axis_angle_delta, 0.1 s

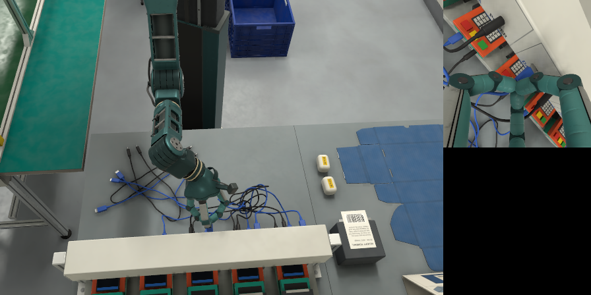R 532 320 172, 49 38 -79, 75 -65 15, 0, tips 0 -10 137, 5 3 134, -9 5 137. Base. Camera 838 427 1086, -50 -15 -85, -35 94 4

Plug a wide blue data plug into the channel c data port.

position: 0.7 0.3 0.1; rotation: -0.88 -0.48 0.00 1.5; gripper: 0.0; thumb: 0.0 0.8 -0.6; index: -0.6 -0.4 -0.5; middle: 1.3 -0.7 -0.9
base: 0.0 0.0 0.0
